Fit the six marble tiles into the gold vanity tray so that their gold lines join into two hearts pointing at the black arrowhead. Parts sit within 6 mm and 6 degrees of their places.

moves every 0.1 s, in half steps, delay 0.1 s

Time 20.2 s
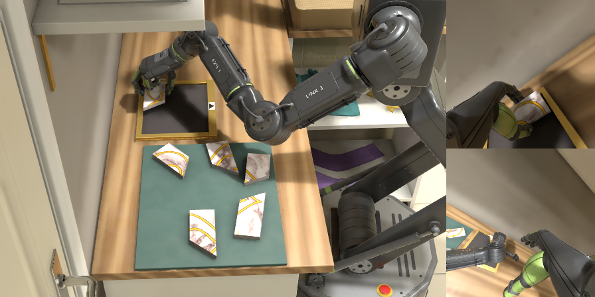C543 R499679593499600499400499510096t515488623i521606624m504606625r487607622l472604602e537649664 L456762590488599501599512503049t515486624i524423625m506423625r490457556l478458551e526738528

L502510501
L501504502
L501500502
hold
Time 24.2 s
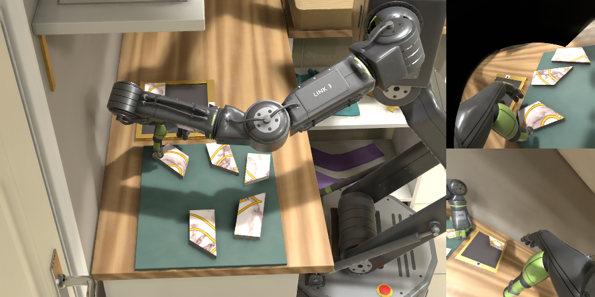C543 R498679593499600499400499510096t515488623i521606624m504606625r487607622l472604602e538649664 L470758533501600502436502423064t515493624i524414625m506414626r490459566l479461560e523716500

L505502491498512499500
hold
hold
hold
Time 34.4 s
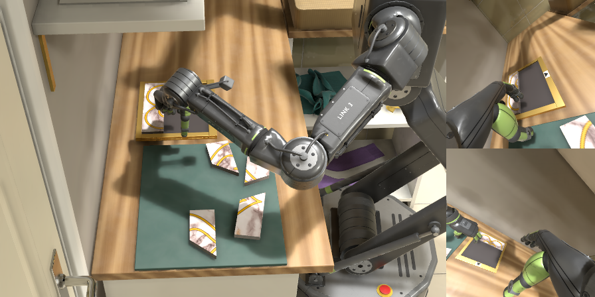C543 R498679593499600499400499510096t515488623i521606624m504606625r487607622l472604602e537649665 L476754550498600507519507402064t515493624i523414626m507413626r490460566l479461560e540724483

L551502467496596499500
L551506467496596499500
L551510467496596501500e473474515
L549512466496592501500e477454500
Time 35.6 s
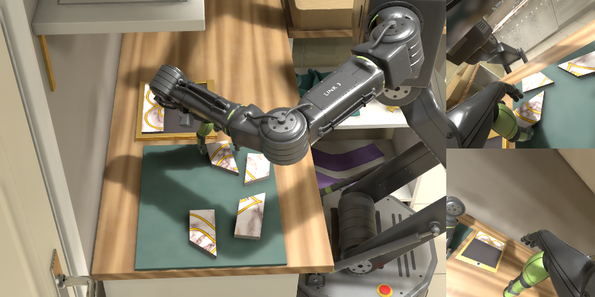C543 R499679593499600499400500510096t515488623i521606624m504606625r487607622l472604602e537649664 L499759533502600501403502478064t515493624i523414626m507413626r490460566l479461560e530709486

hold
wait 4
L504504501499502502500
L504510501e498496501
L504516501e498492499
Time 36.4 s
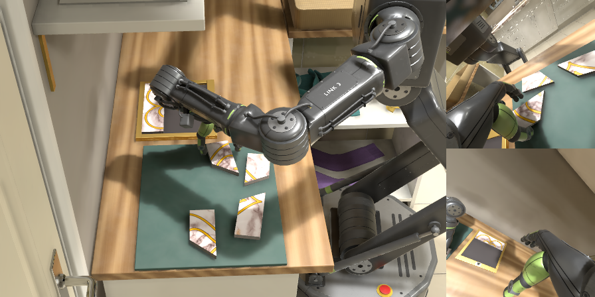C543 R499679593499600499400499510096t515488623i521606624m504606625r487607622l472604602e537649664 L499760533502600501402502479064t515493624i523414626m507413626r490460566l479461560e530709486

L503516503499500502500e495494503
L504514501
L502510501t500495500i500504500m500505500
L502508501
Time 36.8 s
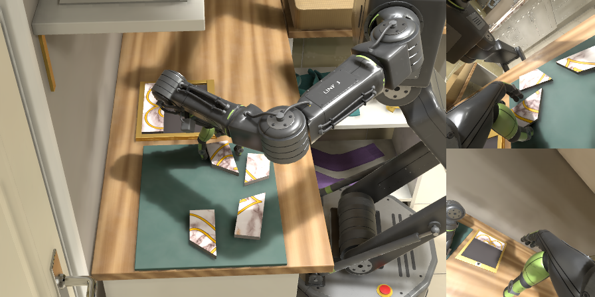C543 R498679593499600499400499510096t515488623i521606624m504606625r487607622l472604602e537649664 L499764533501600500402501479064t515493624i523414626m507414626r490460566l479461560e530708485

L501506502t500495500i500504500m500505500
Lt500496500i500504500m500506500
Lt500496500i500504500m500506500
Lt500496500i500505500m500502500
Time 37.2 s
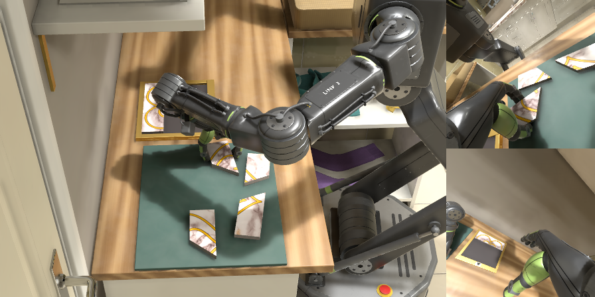C543 R499679593499600499400499510096t515488623i521606624m504606625r487607622l472604602e537649664 L499765533501600500402501479052t515487624i523420626m507421626r490460566l479461560e530709486

Lt500501500i500505500m500500499
L502496501t500498500i500501500m500503499
L502486501t501491499i500503499m500506498r500499499l500500498
L503474503t501485498i500505499m499508498r500500497
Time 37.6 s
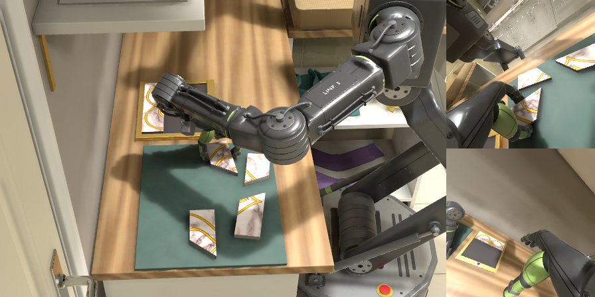C543 R498679593499600499400499510096t515488623i521606624m504606625r487607622l472604602e537649664 L499765533501600500402501479051t515488625i523422626m507422625r490460566l479461560e530709486

L501462504500498500500t501484498i500506499l501500497e497476497
L498456506500492500500t501484498i499507499m500508499r500500497e495466496
L492460512501472498500r500500497l501500497e497476497
L486470521501450496500r500500497e504490493
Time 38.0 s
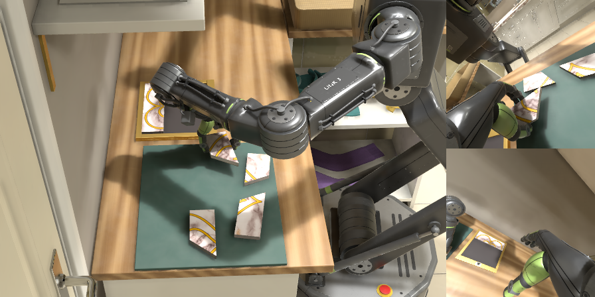C543 R499679593499600499400499510096t515488623i521606624m504606625r487607622l472604602e537649664 L499757534501600501404501474049t515486624i523422625m506423625r491460562l480461557e530704485

L478484527501430496500r500500497l500500498e510500488
L473494534503414497500r499500497l500500498
L472498538505408497500
L470498537505406497500r500499498l500499498
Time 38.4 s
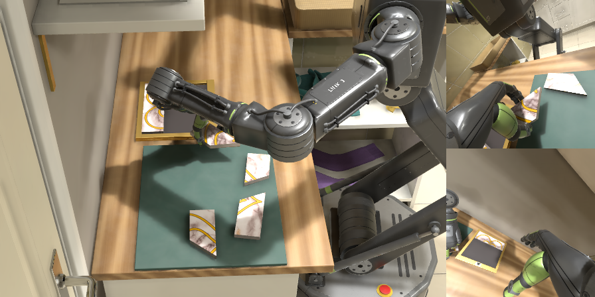C543 R498679593499600499400500510096t515488623i521606624m504606625r487607622l472604602e537649664 L493755540504600503433505426049t515486624i523422625m507423625r490460559l479460554e532704482

L472498538504406499500
L472498538506406500500
L472498538506406502500r499499499l500499499
L472498538506410502500
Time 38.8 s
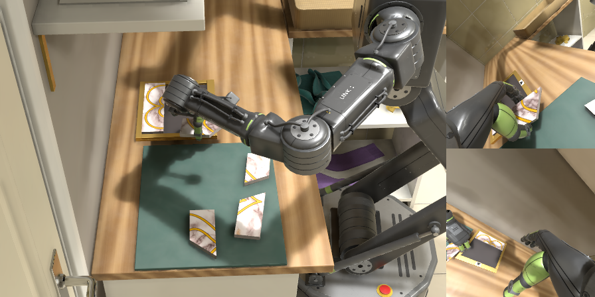C543 R499679592499600499400499510096t515488623i521606624m504606625r487607622l472604602e537649665 L486755548501600509497509400049t515486624i523422625m507423625r491459557l479459552e539705475

L478498533505420504500e515484486
L481500530505432506500r500498499l500499499
L483500528505438506500
L485504529503438503500e495528509
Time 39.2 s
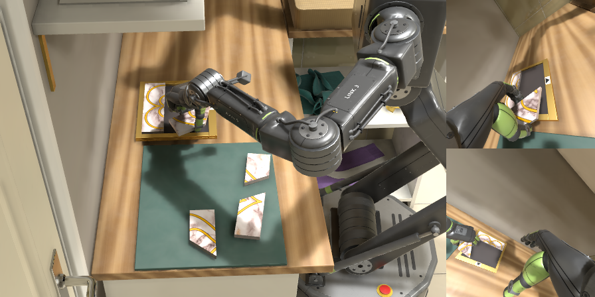C543 R499679593499600499400500510096t515488623i521606624m504606625r487607622l472604602e537649665 L481755554494599510552512415049t515486624i523422625m507423625r490458556l478458551e543702471

L485504531503436503500e489558522
L483506530503432503500e486578535
L478508533503426505500e472576554
L475510536502416507500e455568576
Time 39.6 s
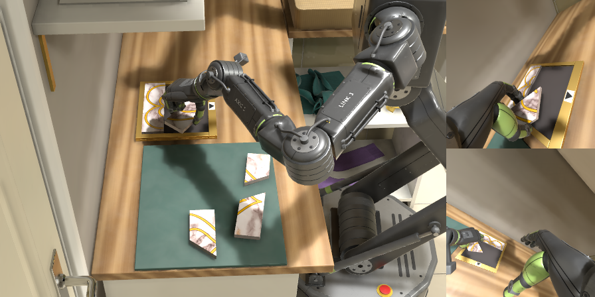C543 R499679592499600499400499510096t515488623i521606624m504606625r487607622l472604602e537649664 L477757560488599508585515450049t515486624i523422625m507423625r490457556l478458551e541713476

L478508533502424507500
L483508528500438506500
L491508518499460504500
L497506510498480501500
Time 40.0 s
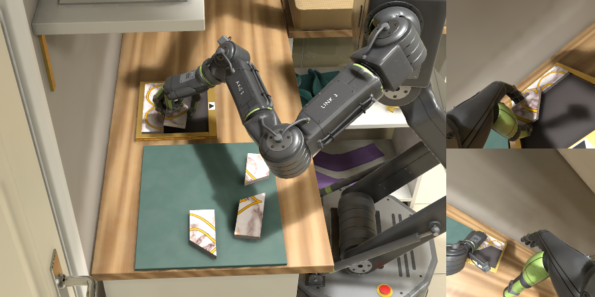C543 R498679593499600499400500510096t515488623i521606624m504606625r487607622l472604602e537649664 L471759567481598502598519498049t515486624i523422625m507423625r490457556l478458551e532725492

hold
hold
hold
hold
Lt500485498m499509498
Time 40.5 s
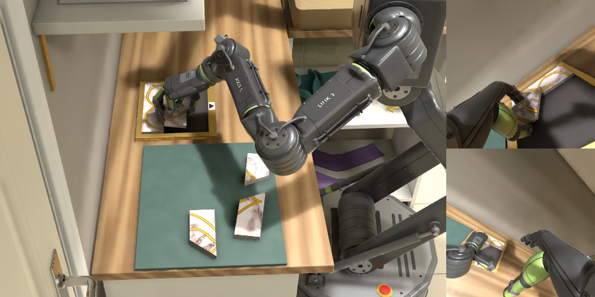C543 R499679593499600499400499510096t515488623i521606624m504606625r487607622l472604602e537649664 L471760567481598500598519503049t515486624i523422625m507423625r490457556l478458551e530726496

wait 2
L501500502498500499500
L501502502496500501500
L501506502496500501500
L503508503
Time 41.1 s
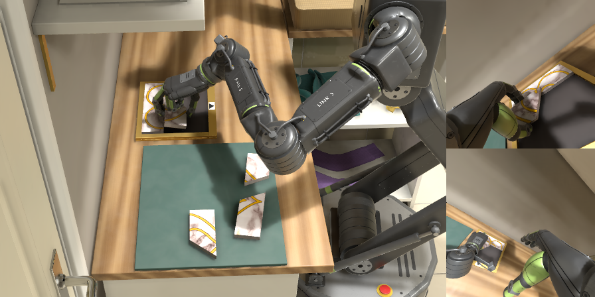C543 R499679593499600499400499510096t515488623i521606624m504606625r487607622l472604602e537649664 L471761567481598498598519502049t515486624i523422625m506423625r490457556l478458551e530727496

L503512503
L502512501
L502508501
L502504499
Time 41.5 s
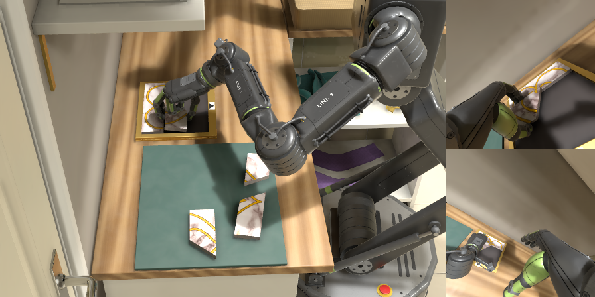C543 R499679593499600499400499510096t515488623i521606624m504606625r487607622l472604602e537649664 L471763567481598498598519502049t515486624i523422625m506423625r490457556l478458551e531728497

hold
hold
L502500501
hold
hold
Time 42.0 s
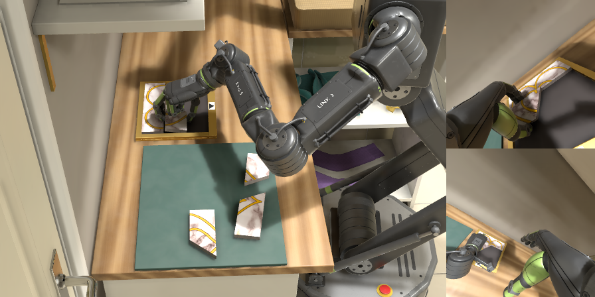C543 R499679593499600499400499510096t515488623i521606624m504606625r487607622l472604602e537649664 L471764567481598498598519502049t515486624i523422625m506423625r490457556l478458551e531728496

hold
L500498500t499492499i500503500m500504499
Lt500499500i500500501m500501500
Lt500502500i500498500m500498500
L500498500t500504500i500496500m500496500
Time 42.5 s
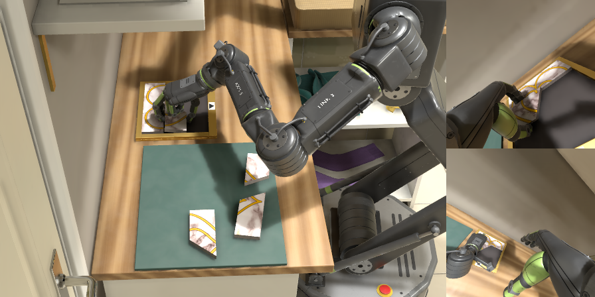C543 R499679593499600499400499510096t515488623i521606624m504606625r487607622l472604602e537649664 L471764567481598498598519502051t515487624i523421626m506422626r490457556l478458551e531728496

L499498502t500507500i500493500m500492500r500501502l500501501
L499498502t500507500i500494500r500503503l501503503
L498498501t500507500r500502506l500501504
L496498501r500501504l500501503
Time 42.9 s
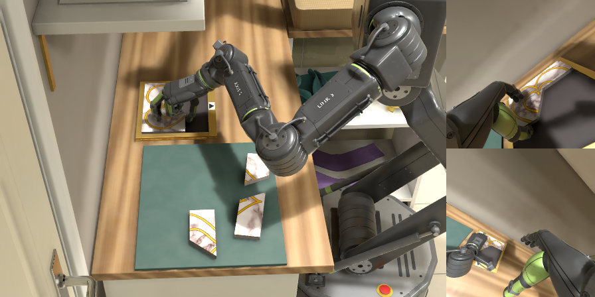C543 R499679593499600499400499510096t515488623i521606624m504606625r487607622l472604602e537649664 L470764567481598498598519502062t515491624i523414626m506414626r490459558l478460553e531728496

L496500501t499505500l501501505
L496500501r500500502
L500498500r500500502l501500504
L502496501r500500502l500500502
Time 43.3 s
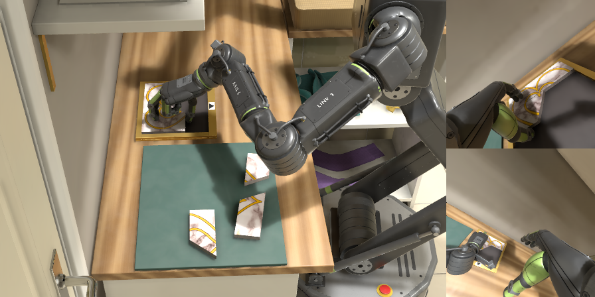C543 R499679593499600499400499510096t515488623i521606624m504606625r487607622l472604602e537649664 L469764567481598498598519502067t515495624i523414626m506414626r490460563l479461558e530728497

L502486501t500501500r500500502
L502476501r500500502
L503462497t500497500r500500502e491478495
L506456487t500496500
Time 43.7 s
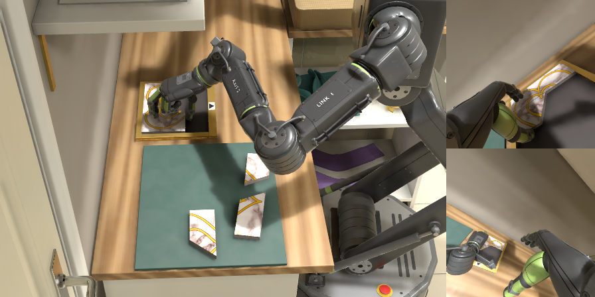C543 R498679593499600499400500510096t515488623i521606624m504606625r487607622l472604602e537649664 L469761567481598498598519502067t515496624i523414626m506414626r490460565l479461559e530727497

L511460462499500498500
L518472432499500496500
L522482402502500494500
L529492379502500492500
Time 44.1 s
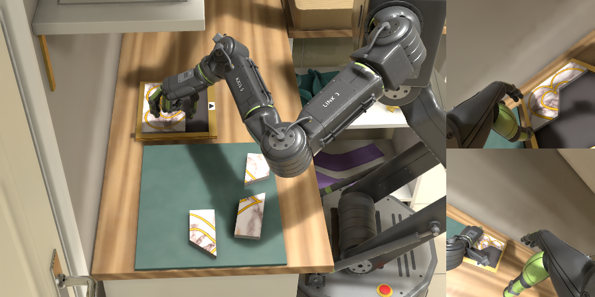C543 R498679593499600499400500510096t515488623i521606624m504606625r487607622l472604602e537649664 L471754556483598498598517502064t515493624i523414626m506414626r490460566l479461560e532722489

L532498370500500492500e587452401
L530498369500500494500e593442410
L530500369500498492500e598440422
L532502370500498492500e600436435
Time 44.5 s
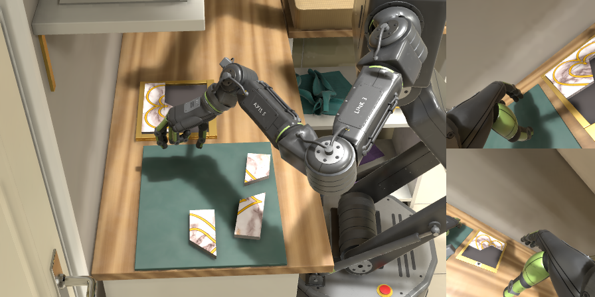C543 R499679592499600499400499510096t515488623i521606624m504606625r487607622l472604602e537649664 L478754527488599498599512502064t515493624i523414626m506414626r490460566l479461560e551712468

L532506370500500494500
L530508367500500494500
L531510374502500492500
L530510377502500492500
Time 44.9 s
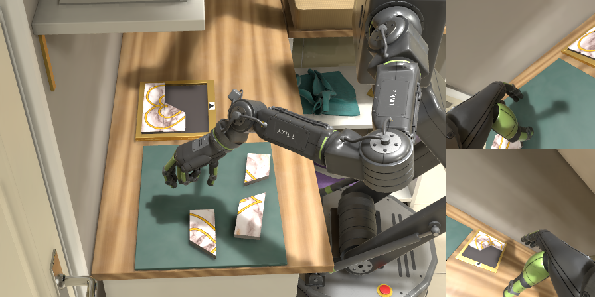C543 R499679592499600499400499510096t515488623i521606624m504606625r487607622l472604602e537649665 L484756498494600499600506503064t515493624i523414626m506414626r490460566l479461560e572698457

L526510397500498494500
L519510422499498496500
L511508455
L508504479
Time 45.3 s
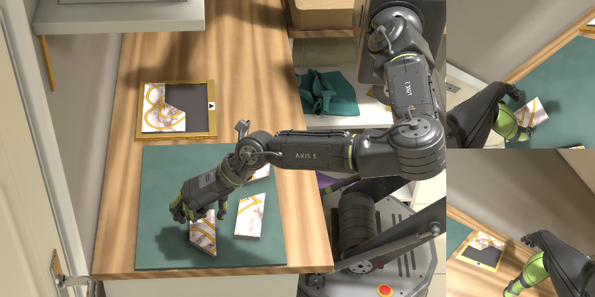C543 R499679592499600499400499510096t515488623i521606624m504606625r487607622l472604602e537649665 L489759478498600500600502504064t515493624i523414626m506414626r490460566l479461560e583688455

L504500493
hold
hold
hold
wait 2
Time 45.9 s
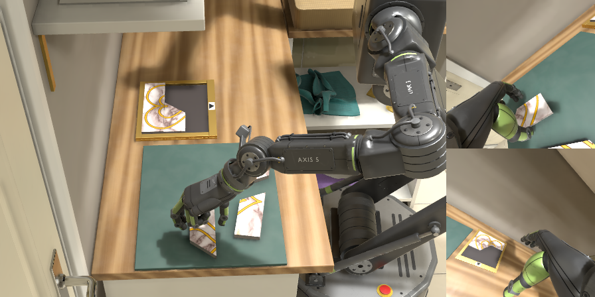C543 R499679593499600499400499510096t515488623i521606624m504606625r487607622l472604602e537649665 L490759476498600499600502504064t515493624i523414626m506414626r490460566l479461560e584687455

L503496505
hold
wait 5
L501504502
L499510502
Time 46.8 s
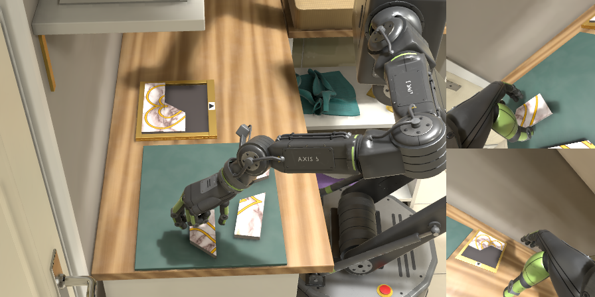C543 R499679593499600499400499510096t515488623i521606624m504606625r487607622l472604602e537649665 L490759476498600499600502504064t515493624i523414626m506414626r490460566l479461560e584687455

L499516502
L501516502501502498500
L502514501
L502512501500500500500t500495500i500504500m500505500
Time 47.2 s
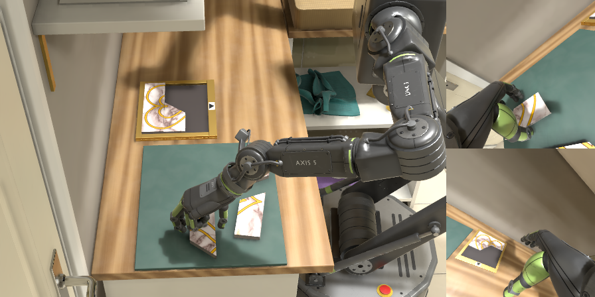C543 R498679593499600499400499510096t515488623i521606624m504606625r487607622l472604602e537649665 L489762477499600500600501503064t515493624i523414626m506414626r490460566l479461560e582689455

L501508502
L501504502i500504500m500505500
Lt500496500i500505500m500506500
Lt500496500m500506500
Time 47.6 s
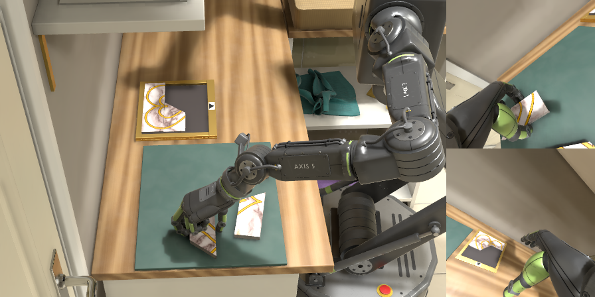C543 R499679593499600499400499510096t515488623i521606624m504606625r487607622l472604602e537649665 L489765476499600500600501503055t515488624i523418626m506418626r490460566l479461560e582689455

Lt500496500i501505500m500502500
Lt500501500i500505500m500500499
Lt500497500i500501500m500503499
L503486503t501491499i499503499m500506498r500500498l500500498
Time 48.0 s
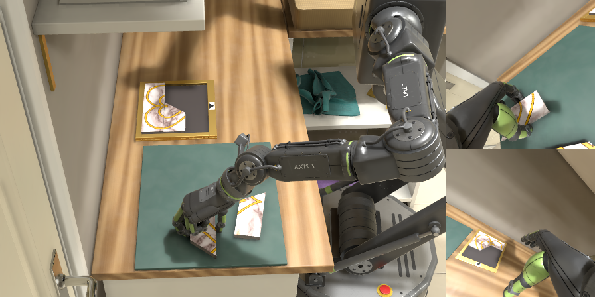C543 R499679593499600499400499510096t515488623i521606624m504606625r487607622l472604602e537649665 L489765476499600500600501503051t515488625i524422626m506421626r490460566l479461560e582689455

L503474503t501484498i499505499m500508498r500500497l501500497
L500462506t501484498i500506499r500500497
L498454514t501484498i500507499m500508499r500500497l501499497
L495460538499500502500r500500497
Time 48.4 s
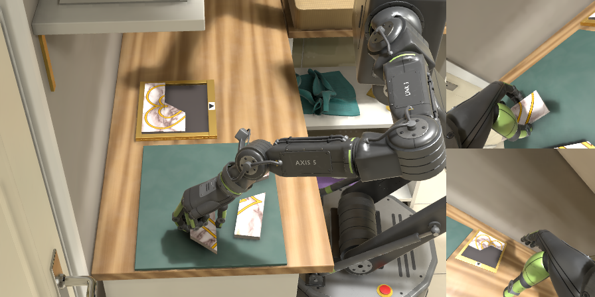C543 R499679592499600499400499510096t515488623i521606624m504606625r487607622l472604602e537649665 L489761477499600500600501503049t515486624i523422625m506423625r490460563l479461557e583688455

L491470568501500504500r500500497l500500498
L484482597501500504500r500500497l500500498
L480492619501500504500
L477496629500500506500r500499497l500499498
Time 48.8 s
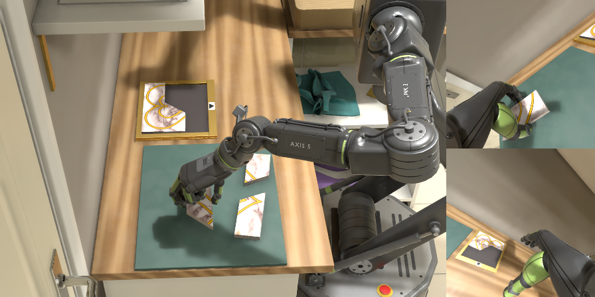C543 R499679593499600499400499510096t515488623i521606624m504606625r487607622l472604602e537649665 L487754490497600500600503503049t515486624i524423625m506423626r490460560l479460554e579692455

L479498629498500506500e419564526
L479498629498500506500e409562540
L481496630500500506500r499499499l500499499
L481498630500500506500
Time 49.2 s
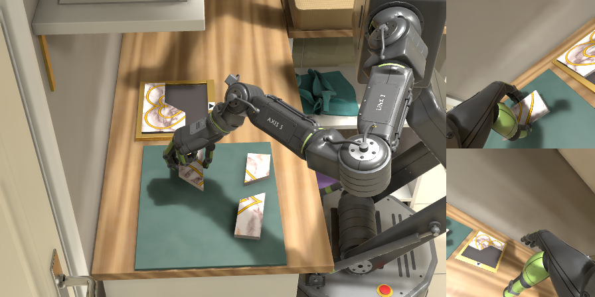C543 R498679593499600499400500510096t515488623i521606624m504606625r487607622l472604602e537649665 L482754518492600499600508503049t515486624i524423625m506423626r490459557l479459552e561706461

L483498630500500506500
L483500630500500506500r500498499
L483502630498500506500e415542598
L483506630498502506500e424534605
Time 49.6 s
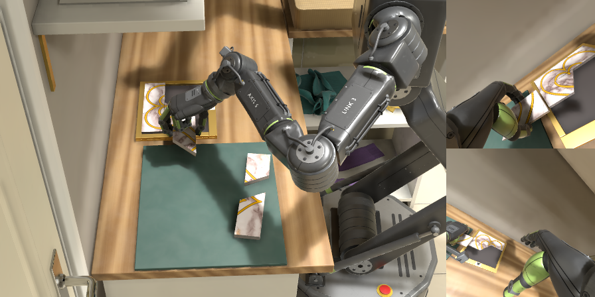C543 R498679593499600499400499510096t515488623i521606624m504606625r487607622l472604602e537649665 L477755546488599500599512503049t515486624i524423625m506423626r490458556l478459551e541719478

L485508629500502506500e435530608
L486510625500500506500e447526612
L486510619500500506500e458520609
L489510601500500506500e471514594
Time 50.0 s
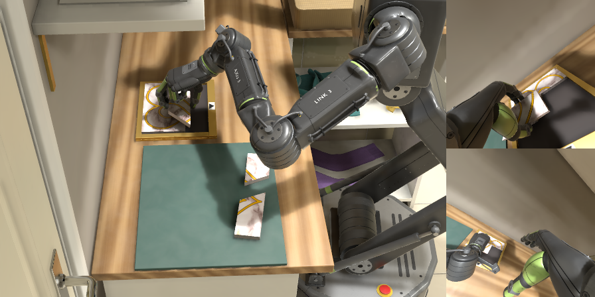C543 R498679593499600499400500510096t515488623i521606624m504606625r487607622l472604602e537649664 L473757573484599499599516503049t515486624i524423625m506423626r490457556l478458551e526726502

L494512577e481510572
L497508547
L500504521
L500500506
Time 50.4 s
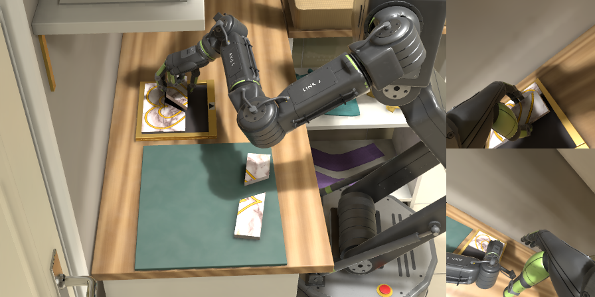C543 R499679593499600499400500510096t515488623i521606624m504606625r487607622l472604602e538649664 L470760591482598499598518503049t515486624i524423625m506423626r490457556l478458551e522728518

hold
hold
hold
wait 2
L503498497
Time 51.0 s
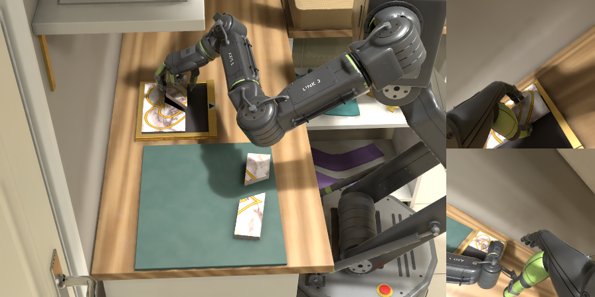C543 R499679593499600499400499510096t515488623i521606624m504606625r487607622l472604602e538649664 L470760592482598499598518503049t515486624i524423625m506423626r490457556l478458551e522728519

hold
hold
L502496501
hold
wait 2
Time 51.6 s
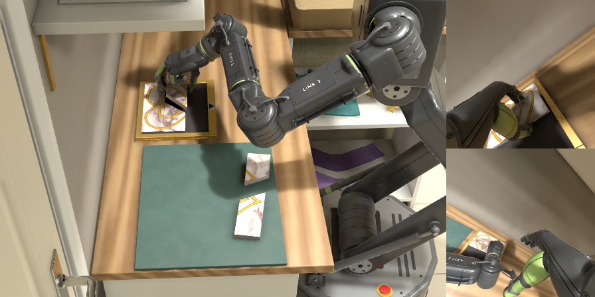C543 R499679593499600499400499510096t515488623i521606624m504606625r487607622l472604602e538649664 L470760591482598499598518503049t515486624i524423625m506423626r490457556l478458551e522728518

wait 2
L499500502498500501500
L498502501493500502500
L499506502
L500510500
L502512499
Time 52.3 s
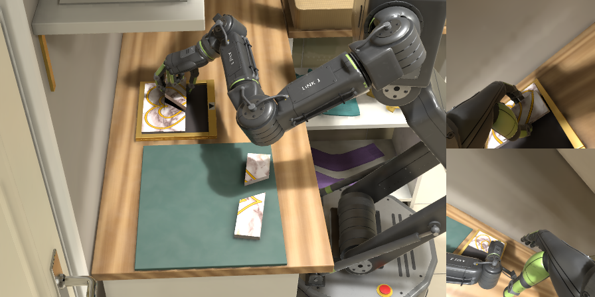C543 R499679593499600499400499510096t515488623i521606624m504606625r487607622l472604602e538649664 L470761592481598496598519503049t515486624i524423625m506423626r490457556l478459551e522728519

L502512499
L502510501
L502508501m500509497
hold
